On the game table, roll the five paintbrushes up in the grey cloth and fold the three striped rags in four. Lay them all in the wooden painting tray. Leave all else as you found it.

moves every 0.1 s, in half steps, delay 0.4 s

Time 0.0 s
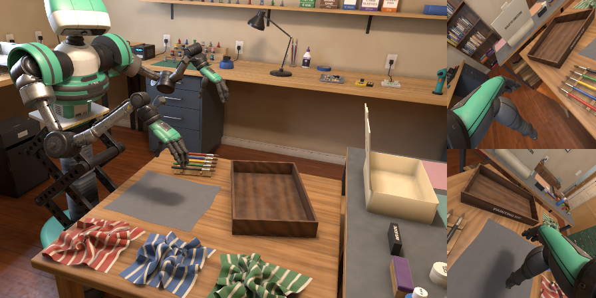C525 R463632513500600500590500457096t515488623i521606624m504606625r487607622l472604602e368627521 L495608619500600501409500542096t515512623i521394624m504394625r488393622l472396602e435610686

hold
B502496501
B506485505
B511470510
B516457514
L498498487 B520449516
B521445517
B520447517
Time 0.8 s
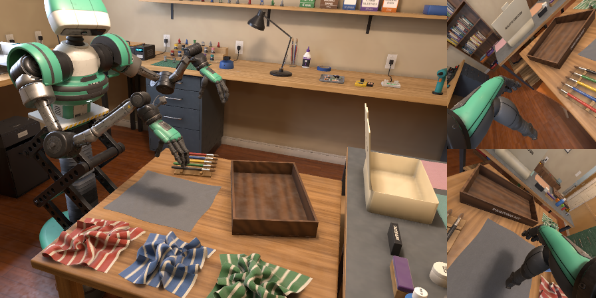C525 R463631511500600499591500458096t515488623i521606624m504606625r487607622l472604602e368627519 L495609618500600500409500541096t515512623i521394624m504394625r487393622l472396602e434610684

B518454515
B514465512
B508479507
hold
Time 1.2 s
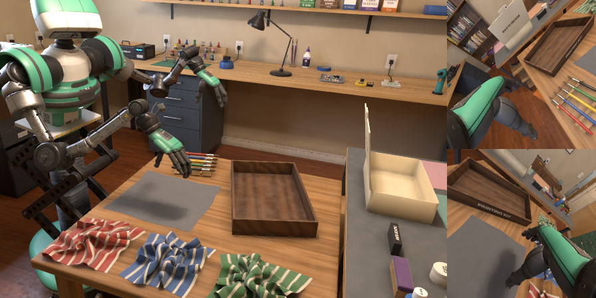C525 R466632492500600500593500462096t515488623i521606624m504606625r487607622l472604602e371627499 L493609600500600501407500537096t515512623i521394624m504394625r488393622l472396602e430610666

hold
hold
R499498502
hold
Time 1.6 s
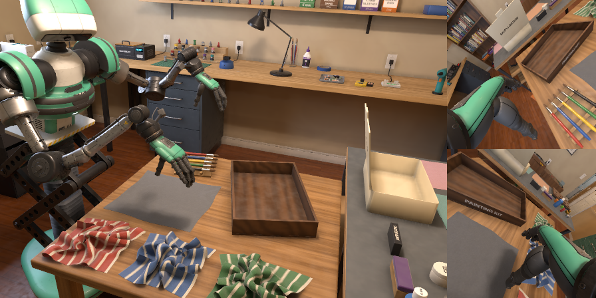C525 R469633481500600500594500465096t515488623i521606624m504606625r487607622l472604602e374627483 L493609590500600501406500534096t515512623i521394624m504394625r488393622l472396602e427610652

hold
hold
hold
hold
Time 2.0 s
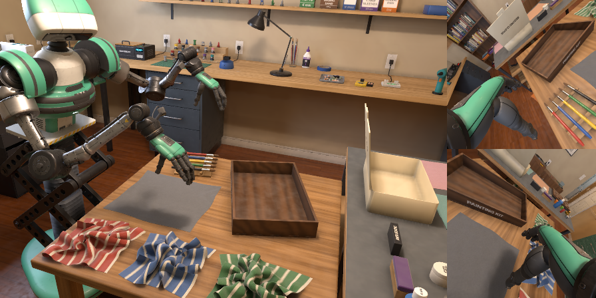C525 R469632483500600500594500465096t515488623i521606624m504606625r487607622l472604602e374627484 L493609592500600501406500534096t515512623i521394624m504394625r488393622l472396602e426610653

hold
hold
hold
Li501500500r500516501l500505502
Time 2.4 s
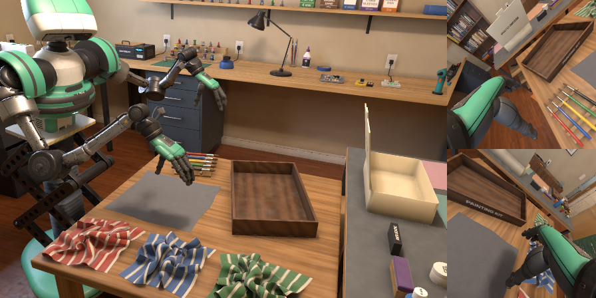C525 R469632483500600500594500465096t515488623i521606624m504606625r487607622l472604602e374627483 L493609591500600501406500534096t515512623i521394624m504394625r488393622l472396602e427610652

Li502500500m501500500r500543492l502529507
Li502500500m502500500r502562465l506558491
Lr503548448l507558463
Lr502522458l505532455
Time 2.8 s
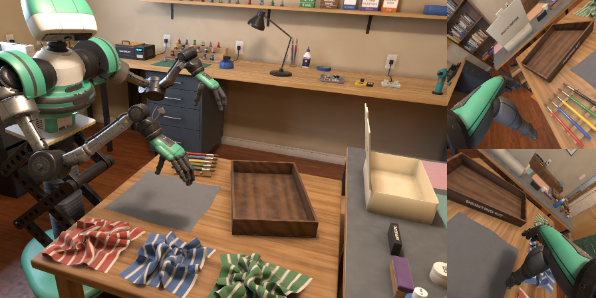C525 R469632483500600500594500465096t515488623i521606624m504606625r487607622l472604602e374627483 L493609591500600501406500534096t515512623i521394624m504394625r488394622l472396602e427610653

Ll501507467
Lr500500495l500500490
Lt500499500i501505501m500502500r500499496l500500495
R498500499 L497504495500504500500t500493501i501510501m500507500
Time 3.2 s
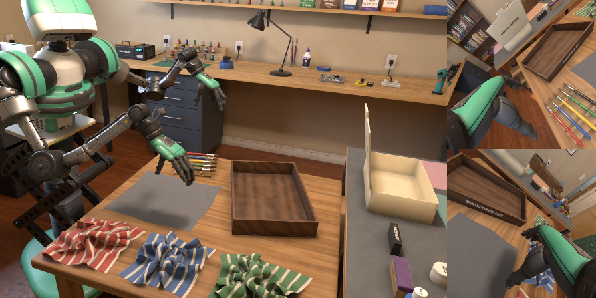C525 R469632483500600500594500465096t515488623i521606624m504606625r487607622l472604602e374627483 L493609591500600501406500534096t515512623i523394624m506394625r490460580l479461582e427610653

R494500498 L495508490500510500500t500489501i500514501m500512500
R491500495500498500500 L492514483500518500500t500486501i500512500m500512500
R489500495500496500500 L492518479500524500500t500487500i500511500m500512500
R488500492 L489524474500526500500t500488500i500511500m500512500
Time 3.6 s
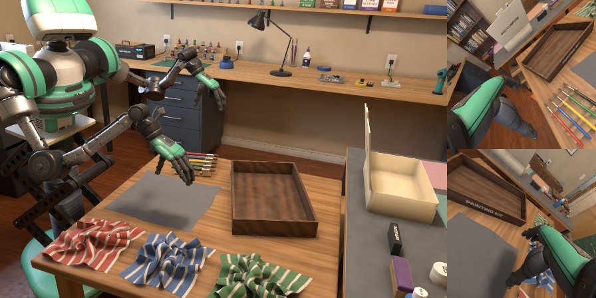C525 R469632483500600500594500465096t515488623i521606624m504606625r487607622l472604602e374627483 L493609591500600501406500534096t515512623i523396625m506394625r490461569l479462562e427610653

R486500492500498500500 L489526472500528500500t500487500i500512500m500512500
R484500491500496500500 L488526471500530500500t500487500i500512500m500512500
R485502494 L487524473498530499500t500489500i500512500m500512500
R485502494500496500500 L487524473498530499500t500490500i500511500m500512500
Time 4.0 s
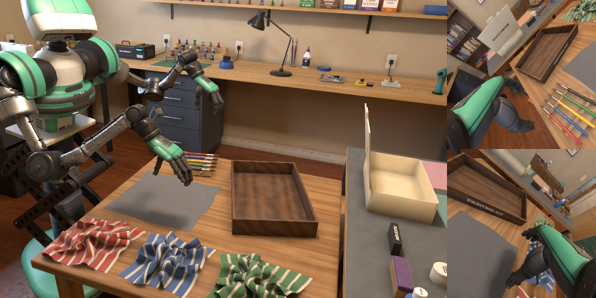C525 R467632482500600500594500467096t515488623i521606624m504606625r487607622l472604602e373628483 L491612587500600501412500547068t515495624i524414626m506410625r490460566l478461560e426611652

R485500494 L489524472500530500500t500491500i500506500m500511500
R486500492500496500500 L489526472499530502500t500492500i500504500m500505500
R486502492 L488526469499530502500t500497500m500503500
R486502492500496500500 L488526471500530500500i500502500
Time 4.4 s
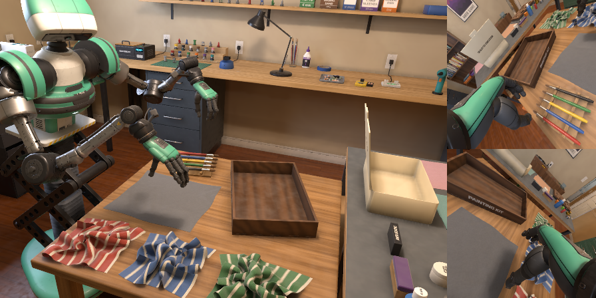C525 R464633480500600500595500469096t515488623i521606624m504606625r487607622l472604602e370629481 L489617582501600501422500563041t515482624i524427626m506424625r490460566l478461560e425613652

R485500494 L488524471498530499500t500495499i500503499m500504499r500500499l501499499
R485500494500496500500 L488526471498530499500t500499500i500500499m500501500l501500500
R485500494 L489526472500530500500i500499500
R486502492500496500500 L489524472500530500500
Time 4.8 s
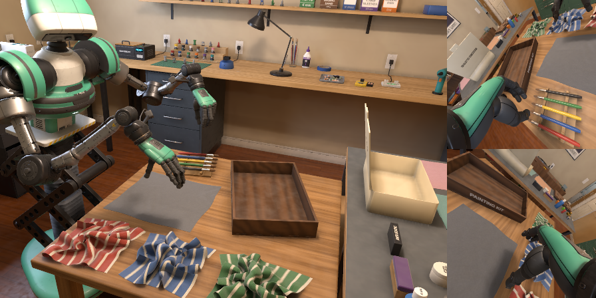C525 R462633479500600500596500471096t515488623i521606624m504606625r487607622l472604602e367630480 L487623576500600501438499578024t515473625i524434626m506433625r490460566l478461560e424615650

R486502492 L488524471498530499500
R486502492502496501500 L488526471498528499500
R483500493 L489526472500528500500
R482500491500496500500 L489526472500530500500
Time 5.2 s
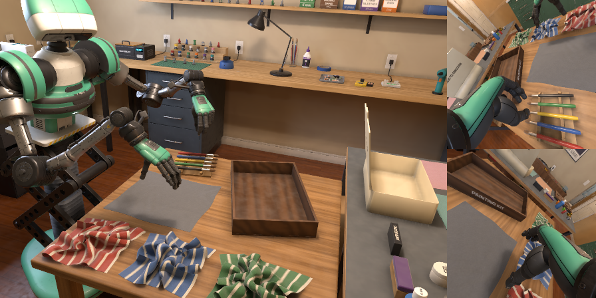C525 R458633477500600499596500474096t515488623i521606624m504606625r487607622l472604602e364630479 L485628570500600501456500590021t515471624i524436625m506435625r490460566l479461559e425616647

R476502489500494500500 L488526471500530500500
R469502485500492500500 L488530471500530500500
R460504480500492500500 L488534471500530500500
R452506473500490500500 L489542474500526500500
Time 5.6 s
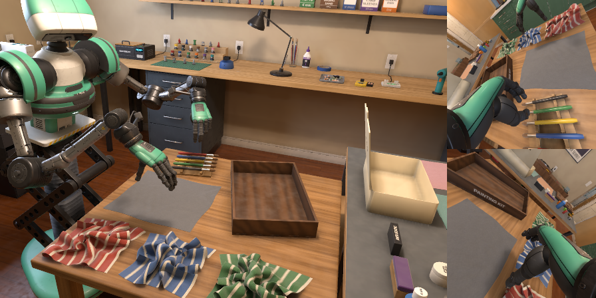C525 R455633476500600500597500476096t515488623i521606624m504606625r487607622l472604602e361631478 L482634563500600500479500598022t515472624i524435625m506435625r490460566l479461559e426617643

R444506471500488500500 L490548476500522500500
R440506470500486500500 L492548483498514499500
R440506470502486501500 L496540493498506499500
R446506472501486502500 L497530497
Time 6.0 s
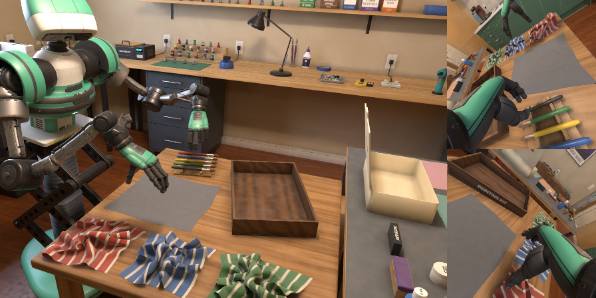C525 R448634472500600500598500482096t515488623i521606624m504606625r487607622l472604602e355632476 L480641557500600500501500600022t515472624i524435625m506435625r490460566l479461559e427618638

R451504475499488502500 L499524498
R458504479500490500500 L501520498
R466504482500492500500 L500516500
R473504486500494500500 L498512499
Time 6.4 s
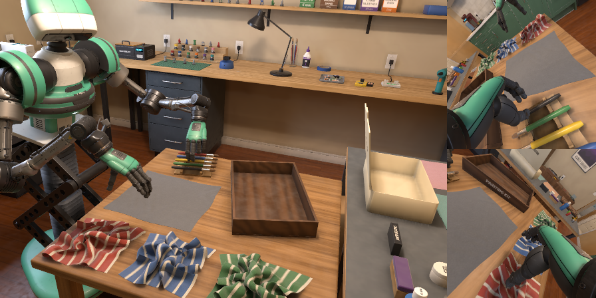C525 R436636466501600500600499492096t515488623i521606624m504606625r487607622l472604602e342633473 L478651554500600500510500600022t515472624i524435625m506435625r490460566l479461559e426621635

R480502490500496500500 L498508499
R487502494 L500504500
hold
hold
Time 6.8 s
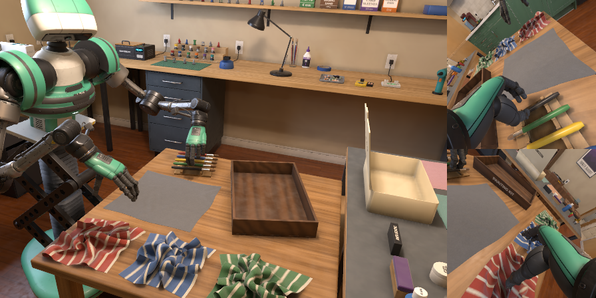C525 R428637461501600500600499499096t515488623i521606624m504606625r487607622l472604602e334632472 L478655554500600500509500600022t515472624i524435625m506435625r490460566l479461559e425622634

hold
L500508500
R500498500 L500516500
L498522499
L500522500
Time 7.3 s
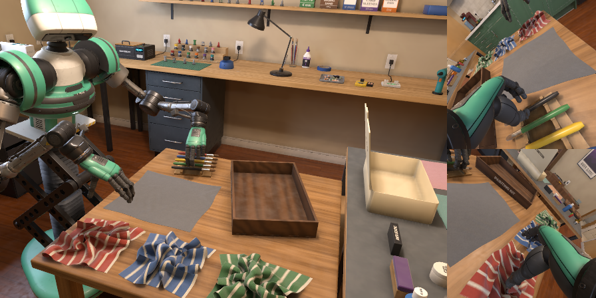C525 R425637460501600500600499500096t515488623i521606624m504606625r487607622l472604602e331632472 L478656554500600500509500600022t515472624i524435625m506435625r490460566l479461559e425622634

L500522500
L500520500
L500518500
L500514500
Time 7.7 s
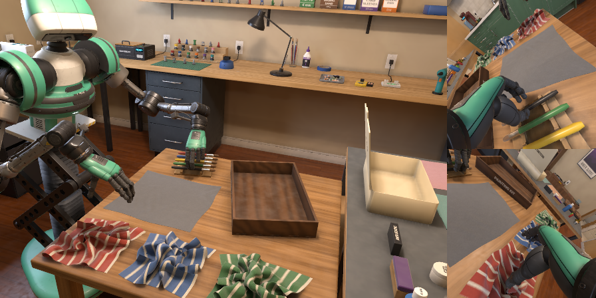C525 R425637460500600500600500500096t515488623i521606624m504606625r487607622l472604602e331632472 L478658554500600500509500600022t515472624i524435625m506435625r490460566l479461559e425623634

L498508499
hold
hold
hold
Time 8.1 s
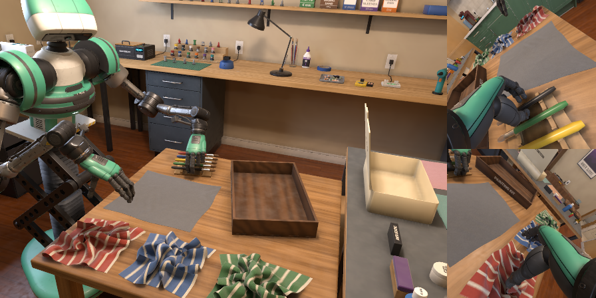C525 R425637460500600500600500500096t515488623i521606624m504606625r487607622l472604602e331632472 L478663554500600500509500600022t515472624i524435625m506435625r490460566l479461559e424624634

Lt500498500i500502500m500502500
L501498502t500495500i500505500m500505500
Lt500495500i500505500
L501500502t500495500i500505500m500505500
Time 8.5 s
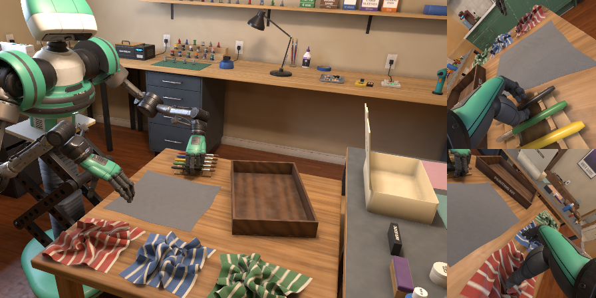C525 R425637460500600500600500500096t515488623i521606624m504606625r487607622l472604602e331632472 L478664554500600500509500600022t515472624i524435625m506435625r490460566l479461559e423624634

L499500502t500497500i500506500m500505500
Lt500501500i500506500m500505500
Li500506500m500505500
Li500502500m500506500
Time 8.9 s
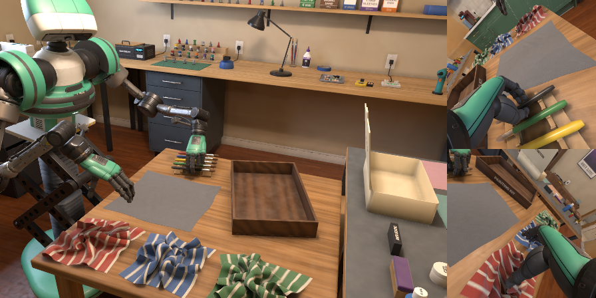C525 R425637460500600500600500500096t515488623i521606624m504606625r487607622l472604602e331632472 L478664554500600500509500600013t515468625i524439626m506440625r490460566l479461559e423624634

Lt500495499i499502499m500501499
Lt501488497i499503498m500501498r500500499l500500499
Lt501483495i499506497m500503497r500500497l500500497
Lt501484495i498508497m500506497l501500497
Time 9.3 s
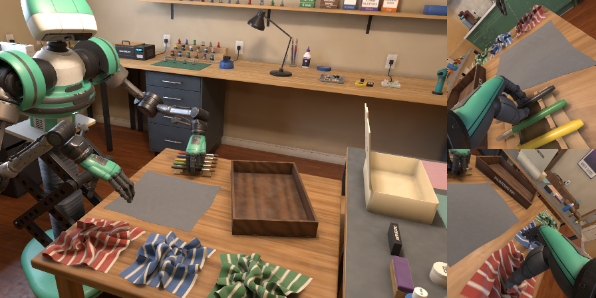C525 R425637460500600500600500500096t515488623i521606624m504606625r487607622l472604602e331632472 L478664554500600500509500600009t515469625i524445626m506445626r490460566l479461559e423624634

L500496500t501487496m500507497r500500497
L500486500t501494498i499504499r500500497l501499497
L498472499
L494458498500496500500t500505502i501499501m500499502r500500504l500500504
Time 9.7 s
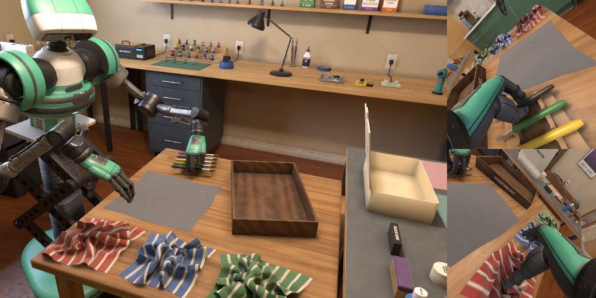C525 R425637460500600500600500500096t515488623i521606624m504606625r487607622l472604602e331632472 L478664554500600500509500600000t515460623i523448624m506447624r490460564l479461558e423624634

L492450493500492500500t500502502i501500501m500500502
L480458482502482501500t500501502
L469474472502472501500t500498501
L462490466500468500500t500497500
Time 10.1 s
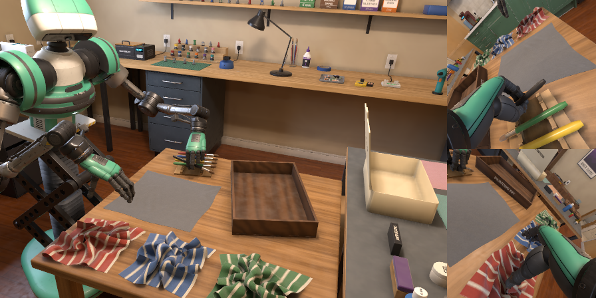C525 R425637460500600500600500500096t515488623i521606624m504606625r487607622l472604602e331632472 L478660554500600500509500600000t515458622i523449624m506449623r490460561l479460555e424624634

L462496466500466500500t500494498i499504499m500504498l500500499
L462500466500466500500t501489496i498506498m499506497r500500497l500500497
L462500466500468500500t501486494i498508497m499507496
L462500466499468502500i498507497m499507497r500500497l501500497
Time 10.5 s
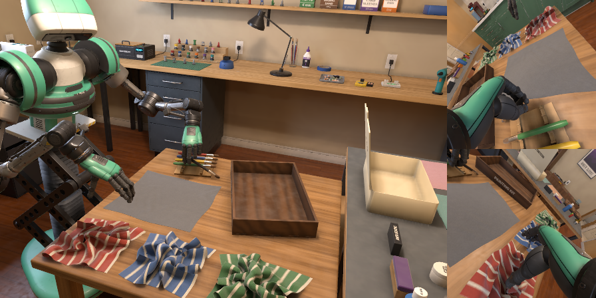C525 R425637460500600500600500500096t515488623i521606624m504606625r487607622l472604602e331632472 L474653550500600500497500600000t515460624i524449625m506449626r490460566l479461560e423624635

L462500466500468500500t502488495m500507497r500500497l501499498
L462500466500466500500t501491497i498506498m500506498r500500497l501499498
L462498466500466500500t502489496m500506497r500500497l500500498
L462500466500468500500r500500497l500500498
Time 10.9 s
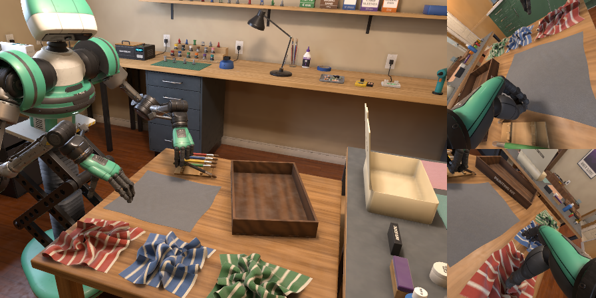C525 R425637460500600500600500500096t515488623i521606624m504606625r487607622l472604602e331632472 L466653542500600500470500596000t515457623i524450625m506450625r490460563l479461557e419628634

L464500467500468500500t501489496l500500498
L464498467500466500500t501488496r500499498l500499498
L462500466500466500500t501487495
L462500466500468500500i497507497m499506497r500499499l500499499
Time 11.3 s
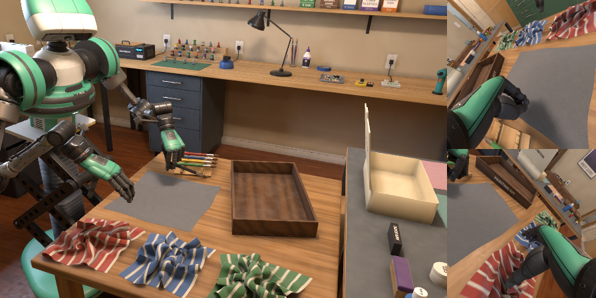C525 R425637460500600500600500500096t515488623i521606624m504606625r487607622l472604602e331632472 L458653535500600500448500585000t515458624i524451625m507451625r490460560l479460554e415632630

L464500467500468500500r499499499l500499499
L464498467500468500500e488506457
L461500468500466500500r500499499e500498458
L463502468501468498500r500498499e496498455
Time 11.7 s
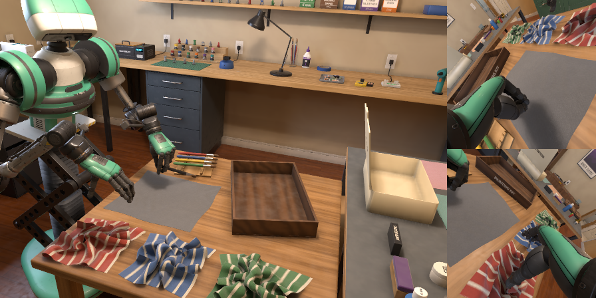C525 R425637460500600500600500500096t515488623i521606624m504606625r487607622l472604602e331632472 L450653528500600500429500571000t515458624i524451625m507451625r490460558l479459552e410636622

L465506469502468501500e485502452
L469516472500472500500
L474526476500478500500
L485534487500488500500
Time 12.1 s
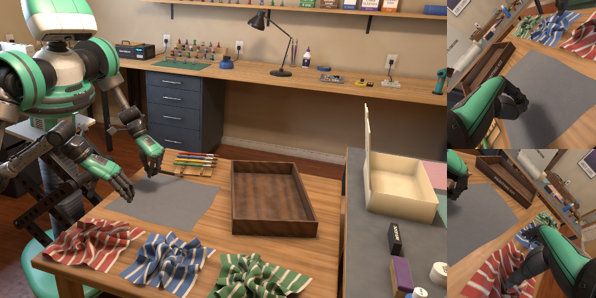C525 R425637460500600500600500500096t515488623i521606624m504606625r487607622l472604602e331632472 L442653521500600499414500551000t515458624i523451625m507451625r490459557l478458551e408637613

L495534496
L500530500
L500522500500500500500
L500512500
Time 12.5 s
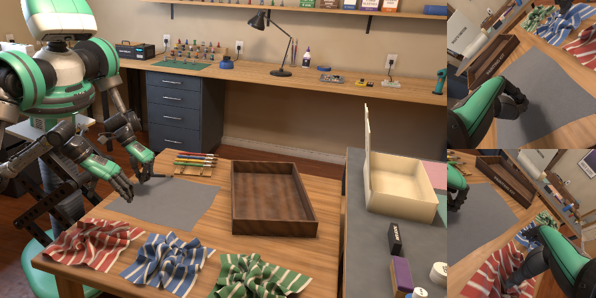C525 R425637460500600500600500500096t515488623i521606624m504606625r487607622l472604602e331632472 L436657515500600500406500535000t515458624i523451625m507451625r490457556l478458551e404638604

hold
hold
hold
L507500498
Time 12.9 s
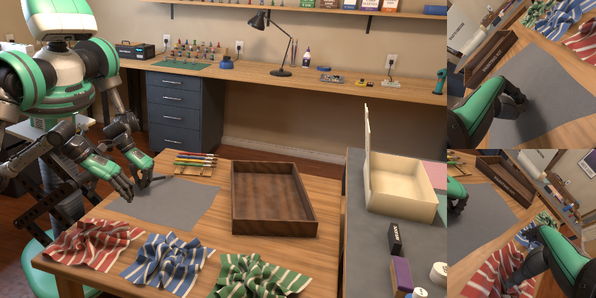C525 R425637460500600500600500500096t515488623i521606624m504606625r487607622l472604602e331632472 L436663515500600500406500534000t515458624i523451625m507451625r490457556l478458551e402639605

L512502493
L517504490t501487495
L517506490
L515504490
L515502490
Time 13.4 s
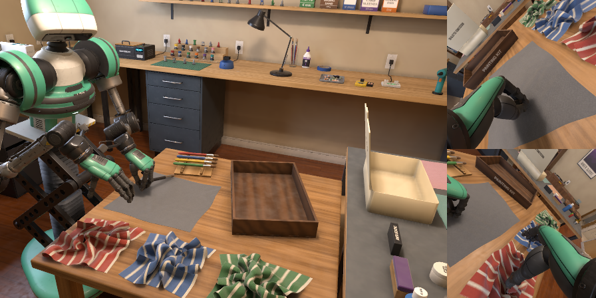C525 R425637460500600500600500500096t515488623i521606624m504606625r487607622l472604602e331632472 L437663515500600500406500534000t515458624i523451625m507451625r490457556l478458551e402639605

L514502487
L513504485
L509504484
L505502483t500487495
